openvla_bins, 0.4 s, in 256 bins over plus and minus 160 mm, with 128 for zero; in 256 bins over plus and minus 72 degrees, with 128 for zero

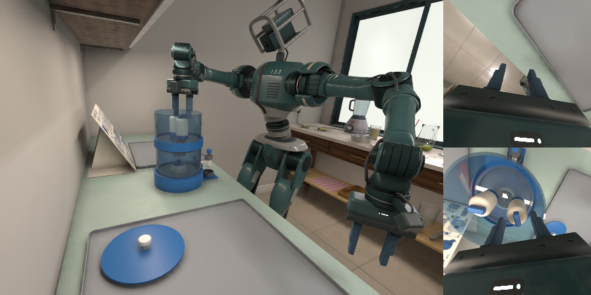R -145 -124 789, -6 96 28, 83 20 -52, 52. L 308 222 453, -7 96 28, -88 -19 44, 46. Base. Camera 407, 6 -96 -28

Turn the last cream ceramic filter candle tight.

128 128 128 129 127 128 18 128 128 128 128 128 128 107 128 128 128
